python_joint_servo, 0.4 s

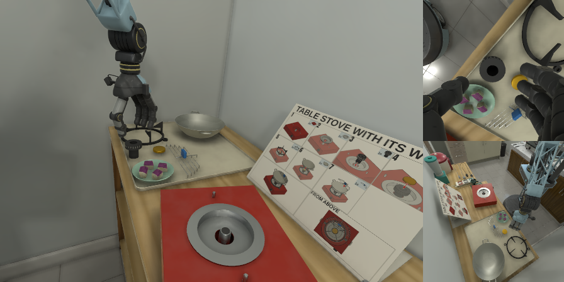R joints -49 37 15 100 -14 43 12, 400 601 127, 2 2 -100, 50 87 3, 79, tips 0 -52 176, 30 50 178, 0 50 178, -30 50 178. Torso joints 486. Base. Camera 558 -128 415, 15 90 -41, 99 -11 12
arm.servo_j([-0.862, 0.647, 0.266, 1.738, -0.242, 0.758, 0.202])
arm.gripper.move(0.079)
arm.move_thumb(0.000, -0.052, 0.176)
arm.move_index(0.030, 0.050, 0.178)
arm.move_middle(0.000, 0.050, 0.178)
arm.move_ring(-0.030, 0.050, 0.178)
torso.move(0.486)
base.move(0.000, 0.000, 0.000)

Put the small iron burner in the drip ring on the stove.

arm.servo_j([-0.863, 0.647, 0.268, 1.741, -0.240, 0.749, 0.204])
arm.gripper.move(0.080)
arm.move_thumb(0.000, -0.053, 0.176)
arm.move_ring(-0.030, 0.051, 0.178)
